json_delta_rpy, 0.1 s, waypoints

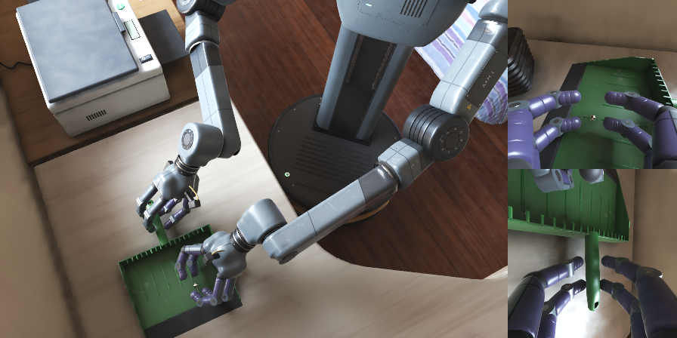R 670 -416 800, 59 -31 -74, 55 -52 66, 29, tips 22 -23 176, 22 25 176, -22 20 175, -22 -20 175. L 798 -268 788, 63 -49 -60, -61 -79 0, 34, tips 22 26 156, 22 -26 156, -22 -27 156, -22 27 156. Camera 934 -67 1860, -41 -13 -90, -32 95 1

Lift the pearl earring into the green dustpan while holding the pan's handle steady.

{"right": {"position": {"x": 0.3, "y": -0.1, "z": 0.3}, "rotation": {"roll": -0.1, "pitch": 0.0, "yaw": -0.1}, "grip": 0.26, "thumb": {"thumb_x": 0.0, "thumb_y": -8.0, "thumb_z": 0.0}, "index": {"index_x": 0.0, "index_y": 8.0, "index_z": 0.0}, "middle": {"middle_x": 0.0, "middle_y": 9.0, "middle_z": 0.0}, "ring": {"ring_x": 0.0, "ring_y": -9.0, "ring_z": 0.0}}, "left": {"position": {"x": 0.4, "y": 3.3, "z": 19.7}, "rotation": {"roll": 0.1, "pitch": 0.2, "yaw": -0.1}, "grip": 0.27, "thumb": {"thumb_x": 0.0, "thumb_y": 4.3, "thumb_z": 0.0}, "index": {"index_x": 0.0, "index_y": -3.4, "index_z": 0.0}, "middle": {"middle_x": 0.0, "middle_y": -3.6, "middle_z": 0.0}, "ring": {"ring_x": 0.0, "ring_y": 3.6, "ring_z": 0.0}}}
